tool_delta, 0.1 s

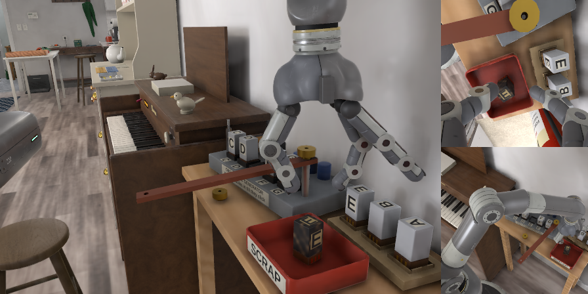R 129 215 491, 4 100 0, 100 -4 -3, 45, tips 0 -36 175, 30 123 158, 0 33 177, -30 124 158. Camera 1130, -1 32 95, 100 4 0

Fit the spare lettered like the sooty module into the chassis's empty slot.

R510505497498502469501t500500500i500501499m500500500r500501499
